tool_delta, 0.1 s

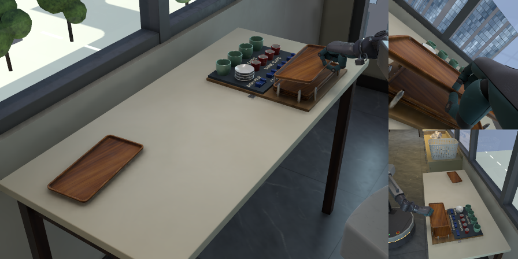R 447 829 1619, -31 91 27, -68 -42 60, 0, tips 17 39 103, 20 53 103, 7 33 70, -8 29 63, -17 32 56. Base. Camera 1755, -1 56 83, 100 2 0

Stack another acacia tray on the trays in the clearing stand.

R499500500499500499500t504519488i505482481m500500500r499500499l501500501 B524480500
